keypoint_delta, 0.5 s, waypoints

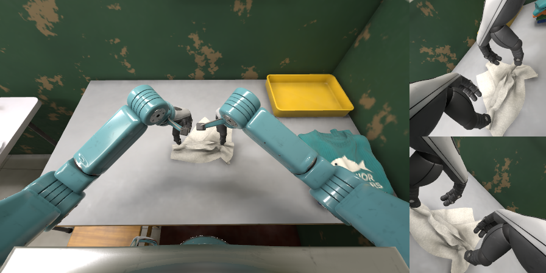R 56 497 340, 0 99 -15, -4 15 99, 43, tips 15 18 124, 22 76 126, 4 76 125. L -73 497 339, 0 99 -15, -35 -14 -92, 43, tips 15 -18 124, 21 -76 126, 4 -76 126. Base. Head 0 56. Camera 593, 0 83 56, 100 0 0

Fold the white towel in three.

R518537439486512539517493529t500501500i500500500m500500500 L472546435504512530501493542t500500500i500500500m500500500 E500500
